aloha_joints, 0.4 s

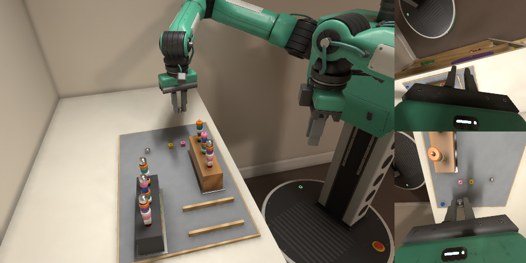R joints 118 56 -118 108 -77 81 -32, 555 -312 147, 1 0 -100, 98 -18 1, 17. L joints 108 36 -85 118 109 -96 39, 453 104 241, 1 -1 -100, 71 71 0, 20. Torso joints 518. Camera 906 372 587, -42 -70 -57, -84 54 -3
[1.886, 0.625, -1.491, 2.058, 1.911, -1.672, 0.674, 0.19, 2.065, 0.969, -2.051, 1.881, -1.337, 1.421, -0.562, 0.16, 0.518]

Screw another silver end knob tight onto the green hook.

[1.885, 0.626, -1.492, 2.060, 1.908, -1.670, 0.676, 0.19, 2.037, 0.864, -1.963, 1.868, -1.298, 1.451, -1.189, 0.10, 0.519]
